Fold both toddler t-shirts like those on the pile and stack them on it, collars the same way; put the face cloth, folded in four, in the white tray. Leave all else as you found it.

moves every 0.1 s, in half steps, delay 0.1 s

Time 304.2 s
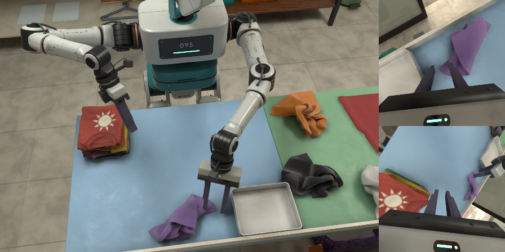C553 R450744426530590467550456425023e368697488 L518778369490593464403500525047e560717459

hold
L500502500
L499504498
hold
hold
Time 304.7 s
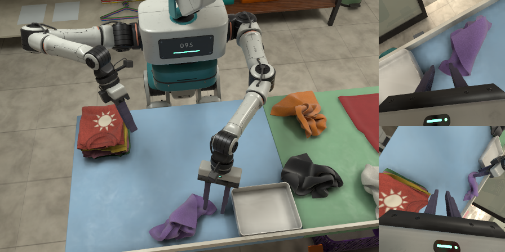C553 R450744426530590467550456425023e368697488 L519779368491593464403500525047e560717459

L500504500
hold
L499504498
hold
L500504500
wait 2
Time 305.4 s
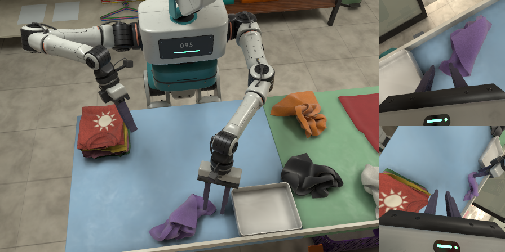C553 R450744426530590467550456425023e368697488 L519779368490593464403500525047e560718459

L498504501500500500492
L494504502
L490504502500500500483
L492504501
L494504502501498497490
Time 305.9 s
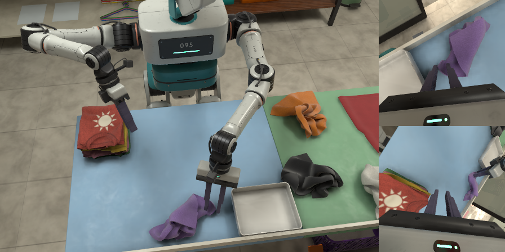C553 R450744426530590467550456425023e368697488 L517779369490593463403499525029e560718459

L492506503501500497490
L492506501500500500493
L490506502
L492506503500500500494
L492506503500500500494
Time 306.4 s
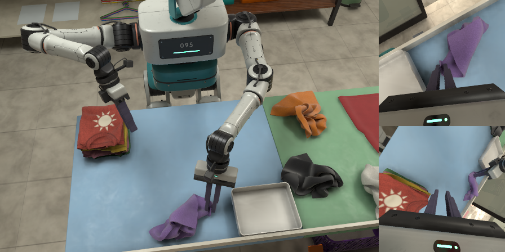C553 R450744426529590467550456425023e368697488 L515779369491593463403500524005e558718459

L494506502
L494506502
L494506502
hold
hold
R500498500499496503500 L495496504503498501500
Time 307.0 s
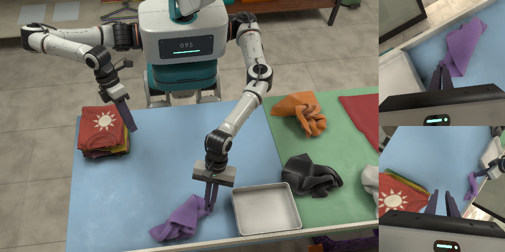C553 R450744426529590467550456425023e368697488 L515779369491592463403500524005e558717459

R499498503496492508500 L495484504501492504500
R499494503495486510500 L496466506499488504500
R501492504493482515500 L497452510500484506500
R499492504492480518500 L496446512500482506500
R499492504492478518500 L498446513501480508500
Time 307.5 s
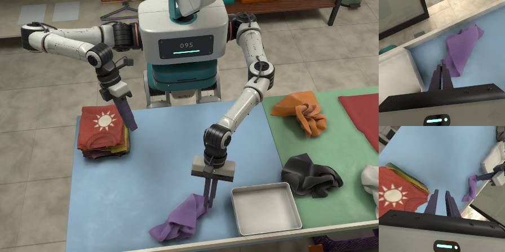C553 R450742427526591467561458432023e369695487 L514773371491592463401497516004e559714460

R499492504493474515500 L499446515502478512500
R502492506493472511500 L497448516503478514500
R501494504493472509500 L499452520504476518500
R499494504495470508500 L497454520505476519500
R501492504495470508500 L501456521505478519500
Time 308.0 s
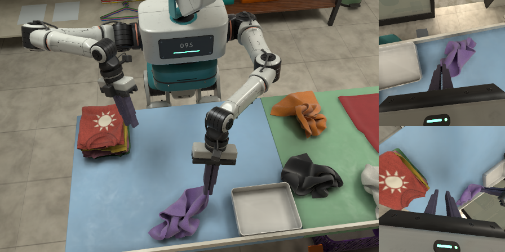C553 R450740428522591465580463453023e370693486 L513758375488592462401485495004e564707461

R501494502495470508500 L500458523505478519500
R501494504496470508500 L501460525505476519500
R501492504496470506500e498498505 L501458525505476519500
R501492504494470506500 L501460525505478519500
R501494504494470506500 L501462525504478518500
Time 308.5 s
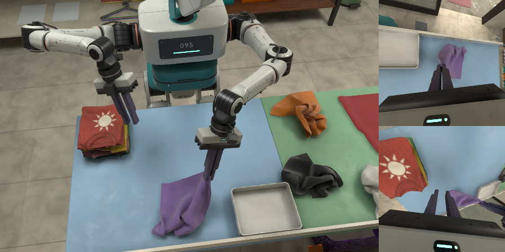C553 R451738429525591468593468480023e370694486 L513746381480590462410468472004e573702464

R501496502496470508500 L501462527504476518500
R501494502496470508500 L499460528505476519500
R503494503495470508500 L501460527505478519500
R501496504494470506500 L501460527505478519500
R501496504493472505500 L501462527507478519500
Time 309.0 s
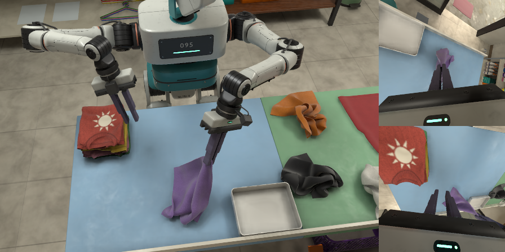C553 R451737430527592471596474509023e370694486 L513735389472587460425454452004e581698468

R501496504492472503503 L501462527509480520500
R503496503491470503500 L502460529509482520500
R503496503490470502504 L504460528511482519500
R501496504492470501500 L502462529511482519500
R501496502492470501500 L502464529511482519500
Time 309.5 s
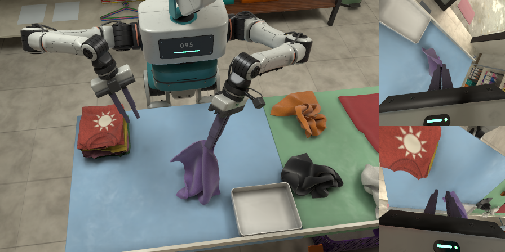C553 R452735431533590472589480541027e368698487 L514724397463584461448447434004e589695473

R503496503490470502500 L505462530511482519500
R503496503489470500503 L507462530513482519500
R501498504491470499500e493506511 L505462532513482519500
R501498504492470501500 L505464532511482517500
R503496503490470502500 L507462531511482517500
